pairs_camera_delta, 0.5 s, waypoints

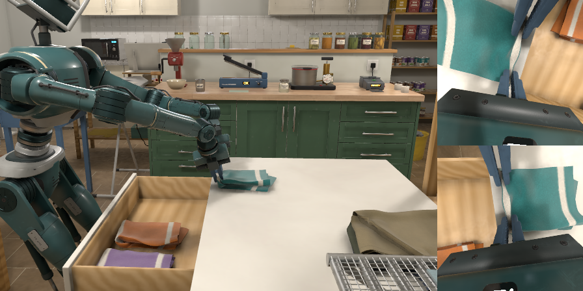R -1 108 1344, 23 74 64, 97 -25 -5, 9. L -1 86 1430, 15 99 -3, -99 15 4, 6. Base. Camera 1312, 0 -96 -28

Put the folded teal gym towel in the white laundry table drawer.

R: position x=-36 y=-16 z=-3 rotation rx=-0.1 ry=+1.6 rz=-6.9 grip=-3 | L: position x=-36 y=-17 z=-3 rotation rx=+0.0 ry=+2.7 rz=-10.1 grip=+15
